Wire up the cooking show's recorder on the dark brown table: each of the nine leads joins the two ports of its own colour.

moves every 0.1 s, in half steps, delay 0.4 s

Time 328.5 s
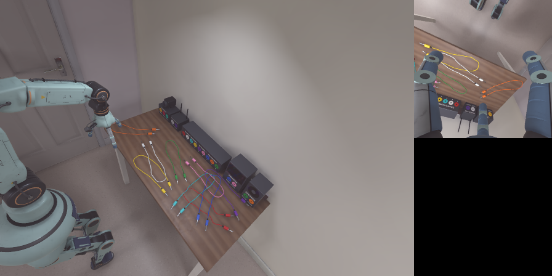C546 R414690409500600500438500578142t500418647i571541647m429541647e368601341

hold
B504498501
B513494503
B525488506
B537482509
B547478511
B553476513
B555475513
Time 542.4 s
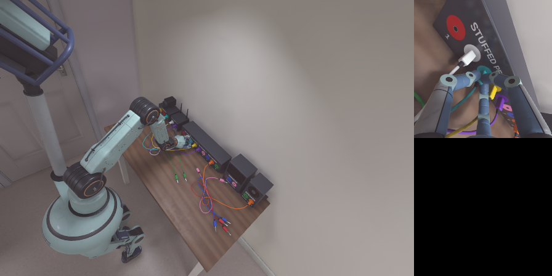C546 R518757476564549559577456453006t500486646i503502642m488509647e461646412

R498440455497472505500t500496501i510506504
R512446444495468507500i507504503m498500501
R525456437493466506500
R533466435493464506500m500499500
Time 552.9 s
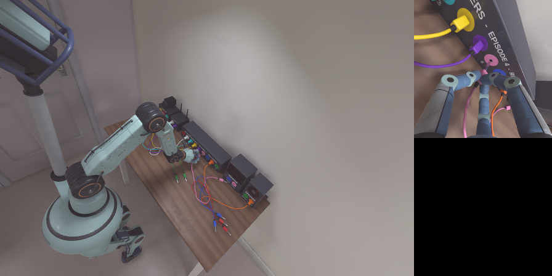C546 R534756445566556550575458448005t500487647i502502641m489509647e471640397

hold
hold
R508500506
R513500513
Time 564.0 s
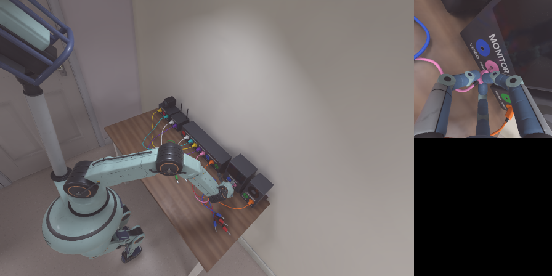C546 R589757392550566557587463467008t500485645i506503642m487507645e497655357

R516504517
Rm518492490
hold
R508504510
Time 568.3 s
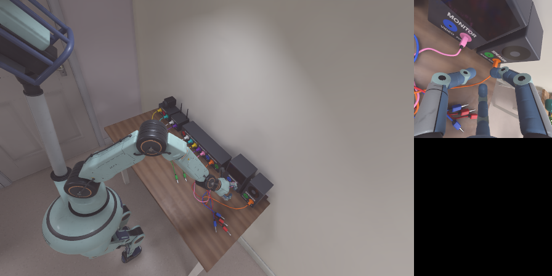C546 R582736374571568519555465424030t500477646i520512647m481511646e479630360

R487516452500534502500
R485522452500534502500
R486526454498534502500
R486530458498534502500
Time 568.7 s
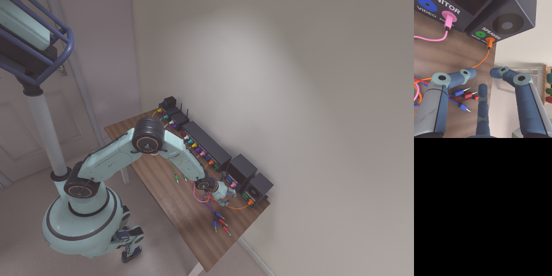C546 R579735363572569502535466413030t500477646i520512647m481511646e477627361

R487534460500534502500
R487534462500534502500
R488538464500534502500
R489542470500534502500
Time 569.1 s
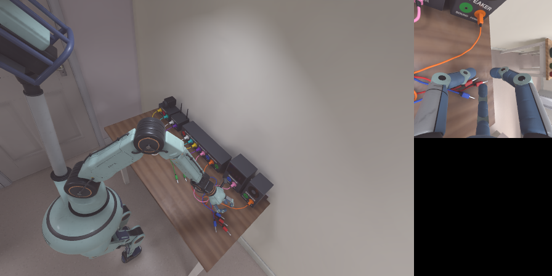C546 R576739352569570485514467407030t500477646i520512647m481511646e478629361

R493544477500532502500
R495548487500530502500
R499548494502526502500
R500540498502520502500
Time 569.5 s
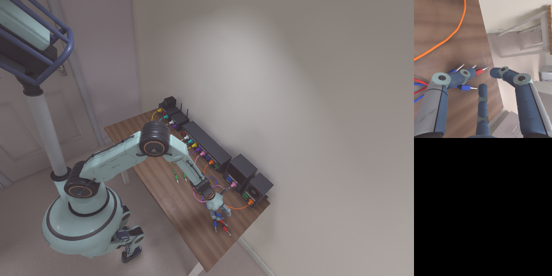C546 R573747343562572468490467406030t500477646i520512647m481511646e482633362

R500526500500514500500
hold
hold
hold
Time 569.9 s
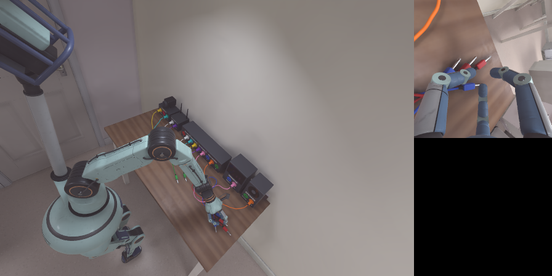C546 R572756340554573457472468410030t500477646i520512647m481511646e488642364

R500500500
R505500497500500502500
R519500485503502503500
R531504475505502505500
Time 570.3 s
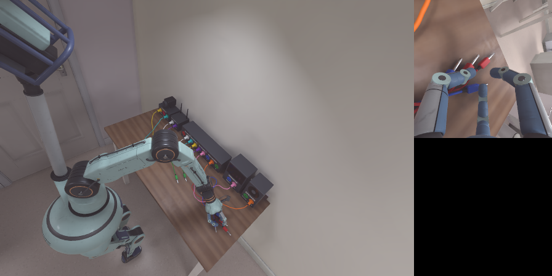C546 R572761340550573453464468412030t500477646i520512647m481511646e490645365

R532514470
R523520472
R508522482
R498518492
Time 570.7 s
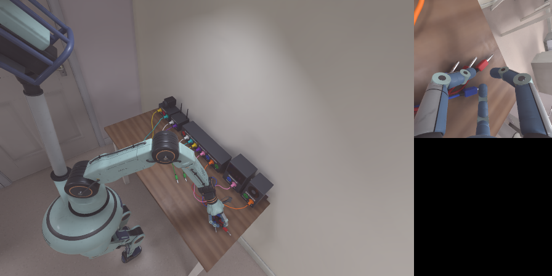C546 R574761338549574454464468412030t500477646i520512647m481511646e491646364

R497514497
R500508498
hold
Rt500499501
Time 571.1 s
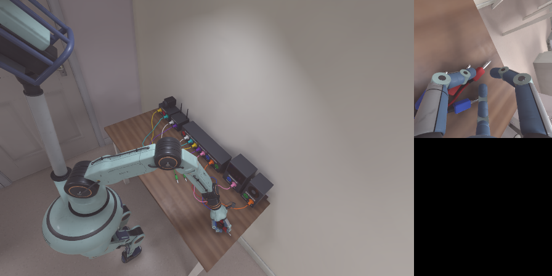C546 R579765333547575455464469412029t500477646i520512647m481511646e494651361

hold
hold
R500504498t500508501i492495500m507495500
R500506498t500511500i490494500m510494500
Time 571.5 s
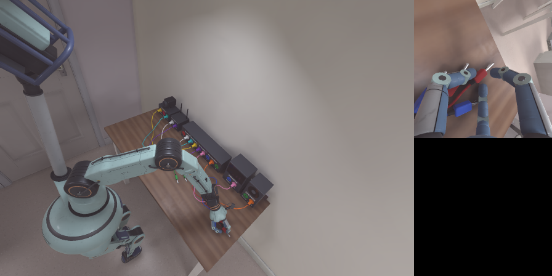C546 R578766332547575455464470412029t500478646i520512647m481511646e495652360

Rt500504500i496498500m503498500
R500504500t500504497i493496496m507496496
Rt500509495i488493492m513490491
Rt500514492i483490488m519487487
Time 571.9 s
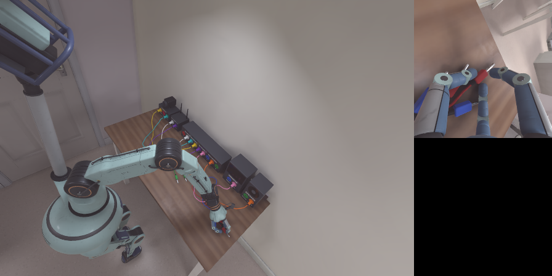C546 R578766333548575455464470412026t500479646i519511647m482511646e495652360

Ri486492491
Ri488493492
Ri491495495m517487488
Ri492495496
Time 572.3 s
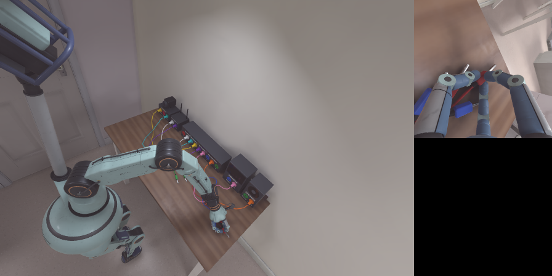C546 R578767332548575455464469412010t500486645i509505644m488509646e495652360

R498502500
R495494497500504502500i493496497m517486488
R490482492500506502500
R480464484500506500500t500511495i496498499m513486490
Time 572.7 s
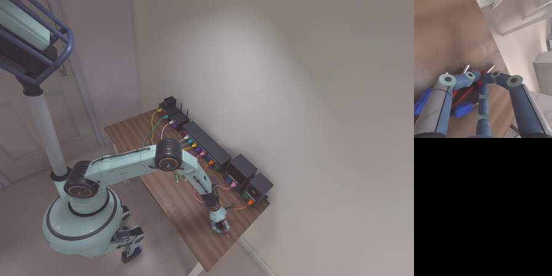C546 R578767332548575454464469412008t500486645i506504641m488509646e495652360

R466452477500506500500t500509496i499500500m510488492
R442452470500508500500m510487492
R418460463500508500500i500501500
R403470460t500511494i499500499m512487491
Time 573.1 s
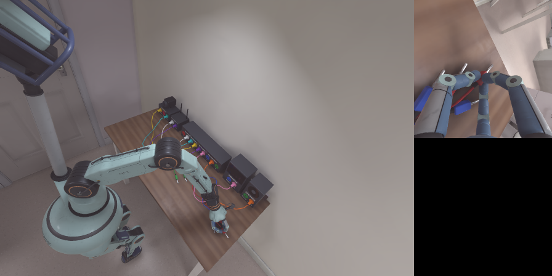C546 R577764331546575453462469413007t500486645i505503642m488508646e494650360

R398478464500506502500t500513494i497498499m514486490
R396480476498506502500t500514492i495496497m515485488
R398476492498506502500t499515492i494496497m516484487
R400472512
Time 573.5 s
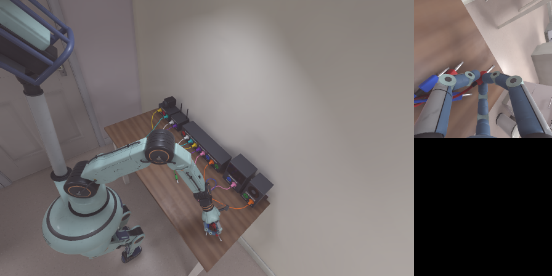C546 R563755324544575451458469415008t500485646i506504642m487507646e487638358

R400466529500504502500i495497497
R407462543498506500500
R418460555t499515492i497497498m516484487
R430452563
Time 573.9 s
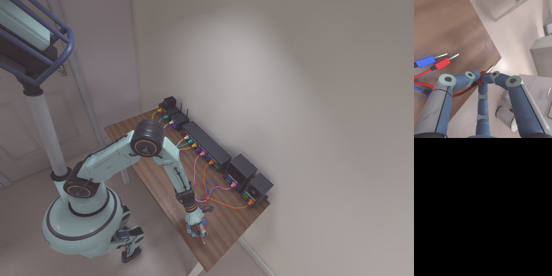C546 R540750320542575449455469416007t500486646i505503642m487507646e477627357

R439442567
R450434571501498504500
R462428570501496504500t499515491i498498499m516483486
R475422569500494502500
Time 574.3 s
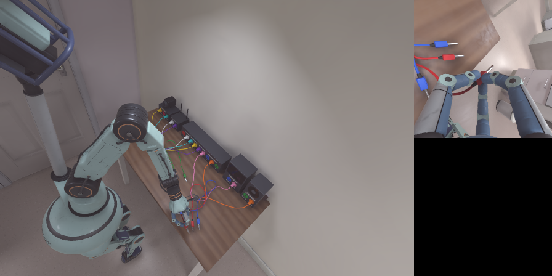C546 R523742328541575448453468417007t500486646i504503642m487507646e463616362

R483418569500492502500
R490414572500490502500
R494414567500486502500t499515492i499499500m516482486
R500408564500482500500
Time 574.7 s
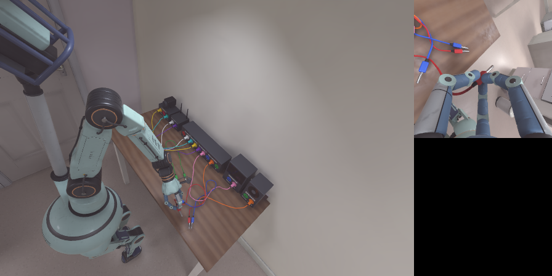C546 R511726344542575449455468416007t500486646i505503642m487507645e443607364

R505406558498482500500
R508406554498480500500
R510410547500480500500t499515492i500500501
R506444525500488500500
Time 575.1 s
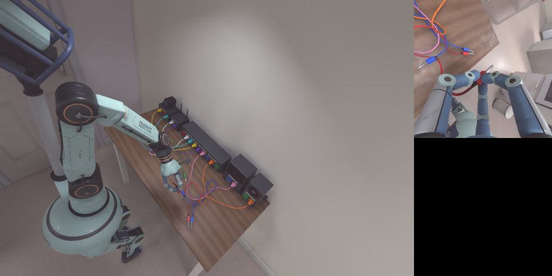C546 R508708359546575453463468413007t500486645i505503642m487507645e426602360

Rt499516492i501500501
Rt499515492i500499500
Rt499515491
R500500500t499515491
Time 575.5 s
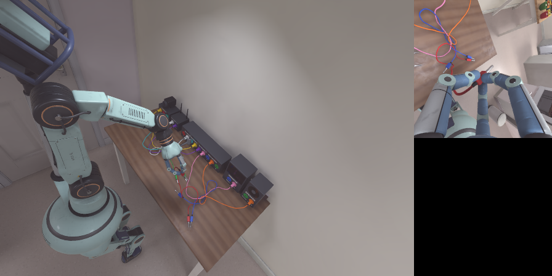C546 R510688369552575459476467409007t500485645i505503642m487507645e415600353

Rt499516491
Rt499515492
Rt499515492
Rt499515492
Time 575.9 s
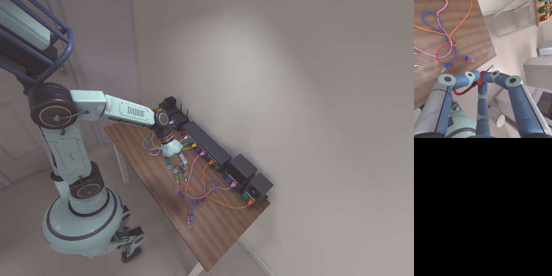C546 R510688370553575459476467409008t500485645i506503643m487507645e414600352

Rt499515492
Rt499515492
Rt499515492
Rt499515492
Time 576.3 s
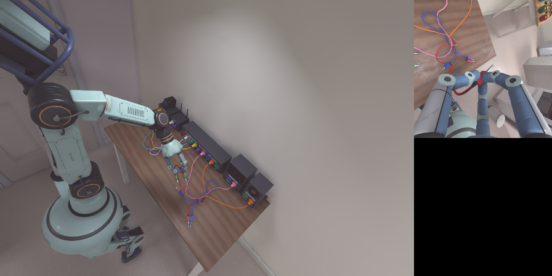C546 R510687370553575459476467409008t500486645i506503643m487507645e414600352

Rt498515492
Rt498515492
Rt498515492m516483487
R497500505500494500500t498515492
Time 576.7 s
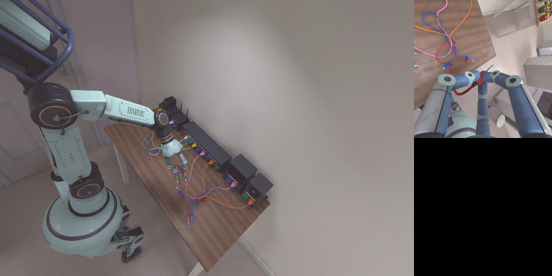C546 R510688370553575459476467409008t500486645i506503643m487507645e414600352

R488498519500484500500t498515492
R475496534500476500500t498515492m516482486
R462494551500474498500t498515492i500499500
R454492568500474498500t498515492
R450488579500474500500t498515492
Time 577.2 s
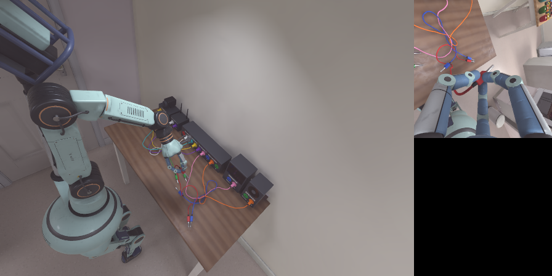C546 R510688370553575460478467408008t500486645i506503643m487507645e414600352

R449486585500472500500t498515492
R452478589500472498500t498515492
R464468588500474498500t498515492
R481456588500474498500t498515492
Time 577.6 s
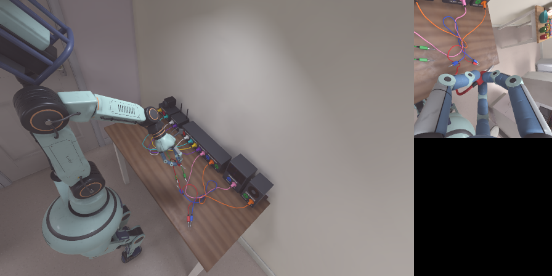C546 R502686381561574470494467406008t500486645i506503643m487507645e410600346

R500444582500474498500t498515492
R518432570499474496500t498515492
R528420559501474496500t499513493i501500500m515484488
R530416544501476496500t499515492i498499499m516483486
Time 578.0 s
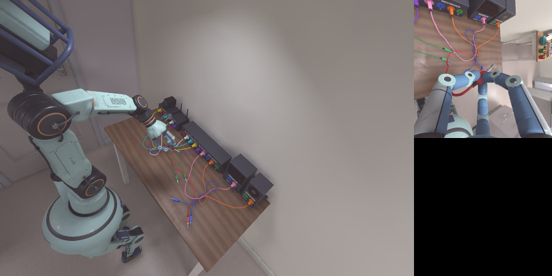C546 R493681400567572482513466407008t500486645i506503643m487507645e413600342

R532408532501478494500t499515492m517483486
R529402520501478494500t499515492i498499499
R527400510501480494500t499515492m516483487
R525402501503482493500t499515492
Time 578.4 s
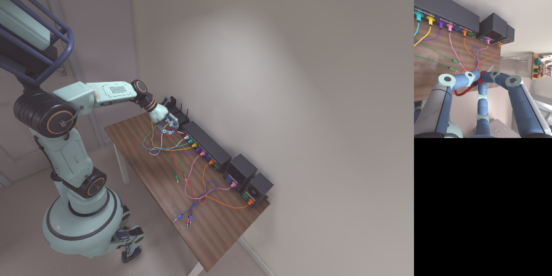C546 R494669414570571493528464411008t500486645i507503643m487507645e415600344

R523402495502484491500t498515492
R523398491502486491500t498515492
R522398489502490491500t498515492
R520398489502492491500t498515492
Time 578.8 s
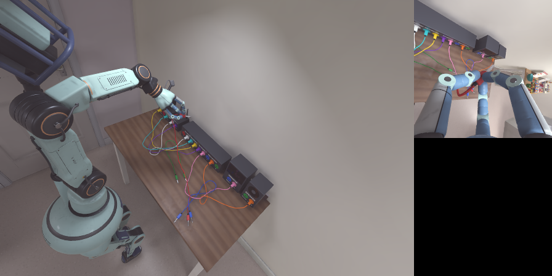C546 R501648421573568506541463416008t500486645i507503643m488507645e413600342

R520398489502492489500t498515492
R518400488502494489500t498515492i499500500
R517400486502496489500t498515492
R516400488502498489500t498515492
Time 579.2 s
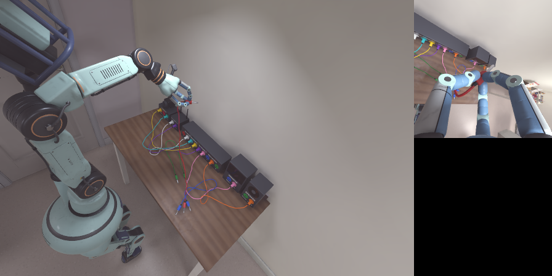C546 R506627420575564515548462421008t500486645i507503643m487507645e410600341

R515398486503498487500t498515492
R513400487503498487500t498515492
R511402487503500487500t498515492
R511404487503500487500t498515492
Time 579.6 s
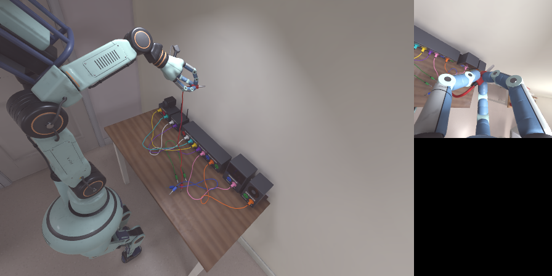C546 R510604417579559520549460423008t500486645i507503643m488507645e410600344

R512418489502500489500t498515492
R508432490502500489500t498515492
R506450492502500489500t498515492
R503474495t498515492
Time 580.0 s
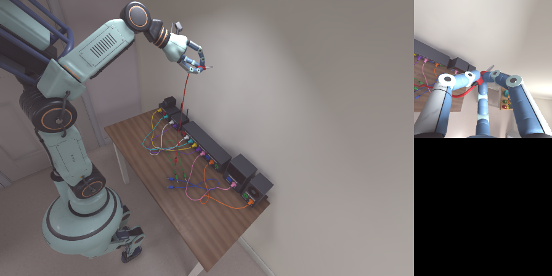C546 R513582414583551522547457423008t500486645i507503643m488507645e414600350

Rt498515492
Rt498515492
Rt498515492
Rt498515492
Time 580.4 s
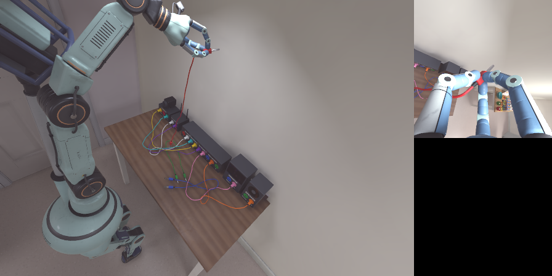C546 R515564412587544523543455422008t500486645i507503643m488507645e420601356

Rt498515492
Rt498515492
Rt498515492
Rt498515492
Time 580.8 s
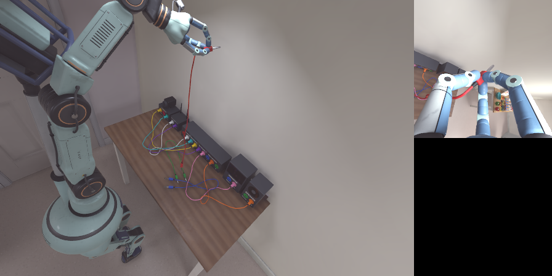C546 R515563412587543523543455422008t500486645i507503643m488507645e420601356

Rt498515492
Rt498515492
Rt498515492
Rt498515492i498500499
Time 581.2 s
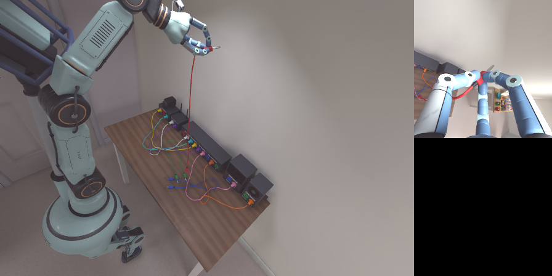C546 R515563412587543523543455422008t500486645i507503643m488507645e420601356

Rt498515492
Rt498515492m515482487
Rt498515492
Rt498515492
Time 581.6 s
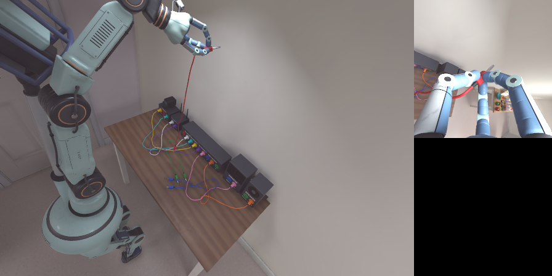C546 R515563412587543523543455422008t500486645i507503643m488507645e420601356

Rt498515492m515483487
Rt498515492
Rt498515492
Rt498515492
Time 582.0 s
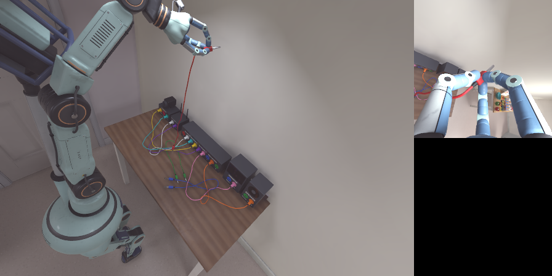C546 R515563412587543523543455422008t500486645i507503643m487507645e420601356

Rt498515492
Rt498515492
Rt498515492
Rt498515492
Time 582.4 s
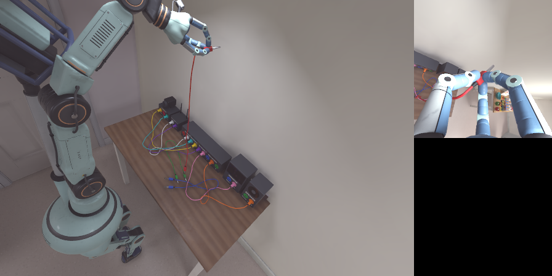C546 R515563412587543523543455422008t500486645i507504643m487507645e420601356

Rt498515492
Rt498515492
Rt498515492
Rt498515492
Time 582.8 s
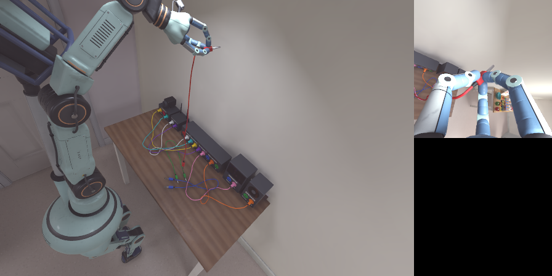C546 R515563412587543523543455422008t500486645i507504643m487507645e420601356

Rt498515492
Rt498515492i498500500
Rt498515492
Rt498515492
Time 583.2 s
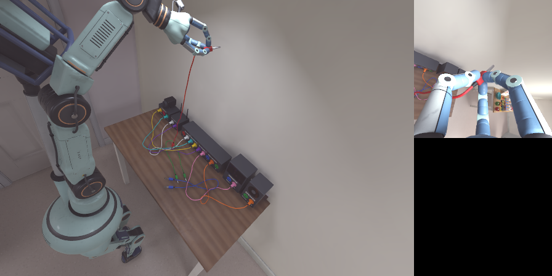C546 R515563412587543523543455422008t500486645i507504643m487507645e420601356

Rt498515492
Rt498515492
Rt498515492
Rt498515492
